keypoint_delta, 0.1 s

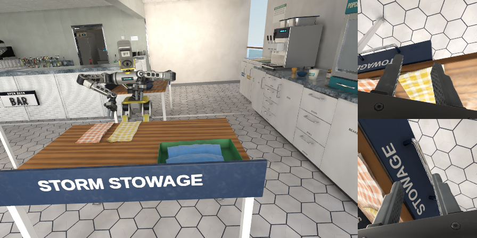R -635 573 1543, -5 75 -66, 19 66 73, 41. L -363 425 1555, -13 97 -22, 86 0 -50, 41. Base. Camera 1377, -2 38 93, 100 6 0

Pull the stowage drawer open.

R505539481512496498500493490 L500500500 B500500500
